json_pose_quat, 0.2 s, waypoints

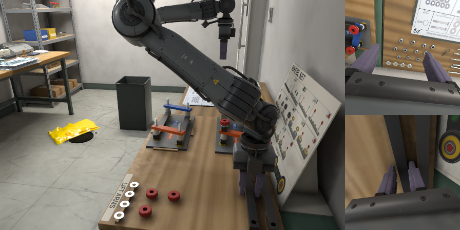R 383 -396 819, 0 0 -100, 100 1 0, 28. L 292 262 1049, 0 0 -100, 0 100 0, 94. Base. Camera 298 -998 1267, -17 91 -38, 98 19 -1
{"right": {"position": [0.383, -0.396, 0.819], "rotation": [0.002, 0.702, 0.712, 0.000], "gripper": 0.028}, "left": {"position": [0.292, 0.262, 1.049], "rotation": [0.000, 0.000, 1.000, 0.000], "gripper": 0.094}, "base": [0.000, 0.000, 0.000]}

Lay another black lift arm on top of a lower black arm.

{"right": {"position": [0.384, -0.396, 0.813], "rotation": [0.003, 0.702, 0.712, 0.000]}}
